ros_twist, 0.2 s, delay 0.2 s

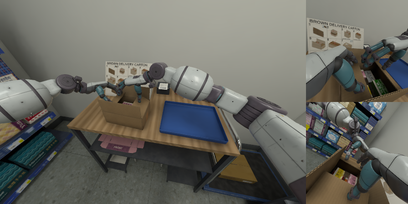R 762 114 169, 9 30 -95, 28 91 32, 111, tips 21 -10 152, 30 121 155, 6 122 155. L 779 209 152, -16 -68 -71, -96 28 -5, 83, tips 21 -6 153, 30 -109 154, 5 -109 154. Base. Camera 224 -5 536, 79 -4 -61, -6 -100 0

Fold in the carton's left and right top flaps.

right_twist: {linear: {x: 0.007, y: 0.021, z: -0.090}, angular: {x: -0.59, y: 0.24, z: 0.01}}
right_gripper: {position: 0.090}
right_thumb: {thumb_x: 0.003, thumb_y: 0.006, thumb_z: 0.003}
right_index: {index_x: 0.000, index_y: 0.000, index_z: 0.000}
right_middle: {middle_x: 0.000, middle_y: 0.000, middle_z: 0.000}
left_twist: {linear: {x: -0.002, y: 0.004, z: -0.042}, angular: {x: -0.02, y: -0.06, z: -0.07}}
left_gripper: {position: 0.083}
left_thumb: {thumb_x: 0.000, thumb_y: 0.000, thumb_z: 0.000}
left_index: {index_x: 0.000, index_y: 0.000, index_z: 0.000}
left_middle: {middle_x: 0.000, middle_y: 0.000, middle_z: 0.000}
cmd_vel: {linear: {x: 0.000, y: 0.000}, angular: {z: 0.00}}
